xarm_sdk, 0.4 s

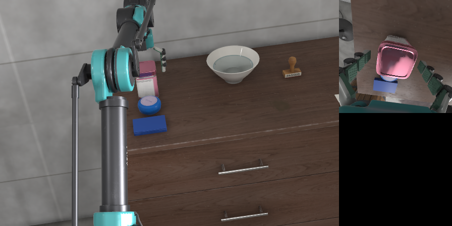R 870 443 92, 0 0 -100, 70 -71 0, 116. Camera -319 -766 1174, 58 55 -60, 63 -77 -10
arm.set_servo_cartesian([870.2, 442.6, 92.0, -179.9, 0.2, 44.6])
arm.set_gripper_position(850)

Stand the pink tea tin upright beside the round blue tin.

arm.set_servo_cartesian([837.9, 419.0, 170.5, -179.9, 0.1, 44.6])
arm.set_gripper_position(846)
